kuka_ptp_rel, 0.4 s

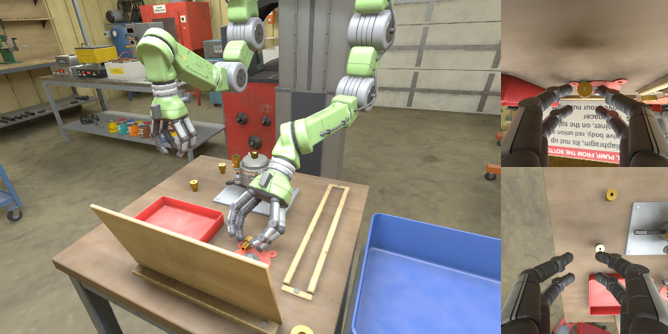R joints 3 -13 47 85 105 165 12, 452 -216 946, 0 0 -100, 0 100 0, 32, tips 18 -24 146, 18 24 147, -18 24 146, -18 -24 146. L joints -16 -10 15 85 161 43 88, 595 72 852, 79 -14 -60, 18 98 0, 36, tips 18 26 147, 18 -26 147, -18 -26 147, -18 26 147. Torso joints 783. Base. Camera 975 296 1251, -78 -42 -47, -45 89 -5

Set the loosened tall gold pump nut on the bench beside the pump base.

R: GRIP(32.3)
L: GRIP(21.8)
L: SET_thumb({thumb_x 0.0, thumb_y -6.9, thumb_z 0.0})
L: SET_index({index_x 0.0, index_y 5.6, index_z 0.1})
L: SET_middle({middle_x 0.0, middle_y 6.1, middle_z 0.1})
L: SET_ring({ring_x 0.0, ring_y -6.1, ring_z 0.1})
